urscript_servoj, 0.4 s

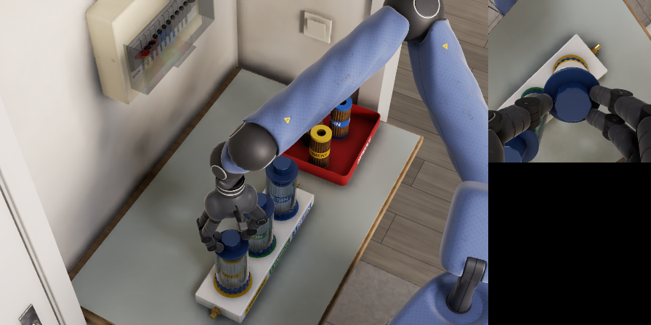R joints 129 6 -95 114 -72 34 130, 513 180 1089, 1 0 -100, 31 95 1, 41, tips 0 -32 176, 15 33 179, -15 31 178. Torso joints 560. Camera -287 648 2472, 54 -34 -77, -55 -84 -1
servoj([2.2539, 0.1011, -1.6537, 1.9883, -1.2583, 0.5980, 2.2693])
rq_move(186)
set_thumb([0.000, -0.032, 0.176])
set_index([0.015, 0.033, 0.179])
set_middle([-0.015, 0.031, 0.178])
set_torso([0.560])

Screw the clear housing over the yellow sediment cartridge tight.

servoj([2.3098, 0.0930, -1.7178, 1.9888, -1.1724, 0.6276, 1.4769])
rq_move(176)
set_thumb([0.000, -0.035, 0.176])
set_index([0.015, 0.034, 0.179])
set_middle([-0.015, 0.035, 0.178])
set_torso([0.561])
